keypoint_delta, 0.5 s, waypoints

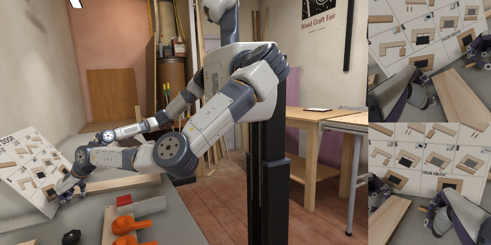R -491 370 793, 11 83 -55, -98 -1 -21, 0, tips 17 36 106, 19 54 108, 6 44 64, -10 42 58, -22 42 52. L -443 371 644, -7 94 33, 98 0 20, 19, tips 15 -23 125, 15 -70 125, 6 -43 74, -10 -40 66, -22 -39 59. Base. Camera 386, -1 18 98, 100 8 0

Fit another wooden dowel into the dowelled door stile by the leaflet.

R502516491506498500497498498t501504499i501496498m500500500r500500500l500500500 L500501500504500501495500499t500501500i500500500m500500500r500500500l500500500 B500500500
